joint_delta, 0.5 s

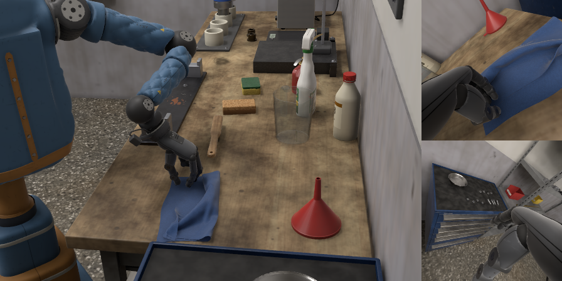R joints 98 28 -59 119 71 -115 79, 431 -99 401, 0 0 -100, 100 0 0, 96, tips 17 -13 122, 29 106 123, 6 107 125, -18 107 121. L joints 34 66 -64 127 22 -91 110, 378 364 18, -2 -3 -100, -66 -75 3, 13, tips 17 -32 124, 25 -62 125, 6 -62 125, -13 -40 67. Torso joints 464. Camera 1445 -249 781, -74 49 -47, 57 82 -5

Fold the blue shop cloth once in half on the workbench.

L526519526496537499468522t500511500i501489500m500489500r500500500
